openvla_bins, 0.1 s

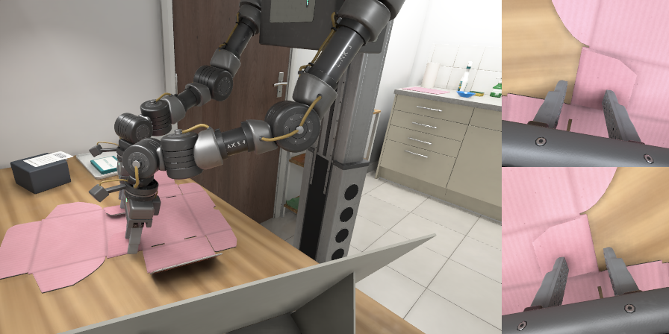R -361 93 849, -24 93 27, -44 -35 83, 45. L -273 169 685, -27 91 32, -43 -42 80, 45. Base. Camera 468, 6 -92 -40

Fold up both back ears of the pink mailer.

126 121 130 128 128 128 104 130 125 122 128 128 128 104 128 128 128
